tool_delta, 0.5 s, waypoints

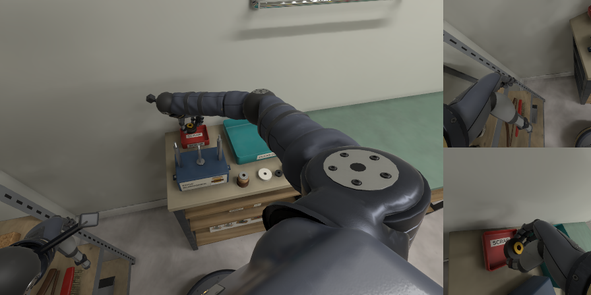R -141 581 607, 0 100 -1, 48 1 88, 48, tips 15 14 124, 21 76 125, 4 78 126, -12 71 122, -27 72 109. L -340 485 112, 0 100 0, 68 0 -73, 96, tips 15 12 123, 21 -106 124, 4 -106 125, -13 -107 122, -28 -104 102. Base. Head -43 50. Camera 686, 0 77 64, 100 0 0

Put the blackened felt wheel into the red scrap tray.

R503505538499501507485t501518498i499489498m500493498r500500500l500500500 L500501500 B500500500
